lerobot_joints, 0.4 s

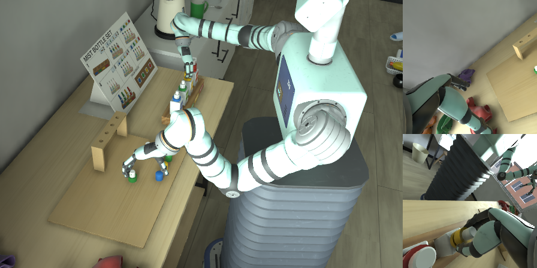R joints 15 60 0 65 143 -136 -63, 341 -515 934, 0 0 -100, -21 98 0, 27, tips 13 16 105, 21 57 106, 6 54 106. L joints 38 -10 16 125 61 -165 62, 454 214 1104, 0 0 -100, -100 0 0, 81, tips 13 10 103, 18 -89 104, 3 -89 105. Torso joints 346. Base. Camera 390 990 1926, -7 -75 -66, -100 2 7
{"right_j1.pos": 15.2, "right_j2.pos": 60.4, "right_j3.pos": 0.1, "right_j4.pos": 64.9, "right_j5.pos": 143.0, "right_j6.pos": -136.2, "right_j7.pos": -63.4, "right_grip.pos": 33, "right_thumb_x.pos": 13.0, "right_thumb_y.pos": 16.4, "right_thumb_z.pos": 104.7, "right_index_x.pos": 20.6, "right_index_y.pos": 57.4, "right_index_z.pos": 105.8, "right_middle_x.pos": 5.7, "right_middle_y.pos": 53.9, "right_middle_z.pos": 105.6, "left_j1.pos": 38.3, "left_j2.pos": -10.0, "left_j3.pos": 16.3, "left_j4.pos": 125.0, "left_j5.pos": 60.7, "left_j6.pos": -164.9, "left_j7.pos": 61.6, "left_grip.pos": 100, "left_thumb_x.pos": 12.8, "left_thumb_y.pos": 10.3, "left_thumb_z.pos": 103.3, "left_index_x.pos": 17.8, "left_index_y.pos": -89.0, "left_index_z.pos": 104.3, "left_middle_x.pos": 3.5, "left_middle_y.pos": -89.5, "left_middle_z.pos": 105.3, "t1.pos": 345.7, "forward.pos": 0.0, "left.pos": 0.0, "turn_left.pos": 0.0}

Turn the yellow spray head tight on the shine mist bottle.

{"right_j1.pos": 1.7, "right_j2.pos": 56.3, "right_j3.pos": 15.3, "right_j4.pos": 77.2, "right_j5.pos": 127.4, "right_j6.pos": -112.1, "right_j7.pos": -47.9, "right_grip.pos": 8, "right_thumb_x.pos": 13.6, "right_thumb_y.pos": 34.5, "right_thumb_z.pos": 100.6, "right_index_x.pos": 19.4, "right_index_y.pos": 46.7, "right_index_z.pos": 103.7, "right_middle_x.pos": 4.6, "right_middle_y.pos": 48.1, "right_middle_z.pos": 103.1, "left_j1.pos": 38.3, "left_j2.pos": -10.1, "left_j3.pos": 16.4, "left_j4.pos": 125.1, "left_j5.pos": 60.7, "left_j6.pos": -165.1, "left_j7.pos": 61.5, "left_grip.pos": 100, "left_thumb_x.pos": 12.8, "left_thumb_y.pos": 10.3, "left_thumb_z.pos": 103.3, "left_index_x.pos": 17.8, "left_index_y.pos": -89.0, "left_index_z.pos": 104.3, "left_middle_x.pos": 3.5, "left_middle_y.pos": -89.5, "left_middle_z.pos": 105.3, "t1.pos": 345.7, "forward.pos": 0.0, "left.pos": 0.0, "turn_left.pos": 0.0}
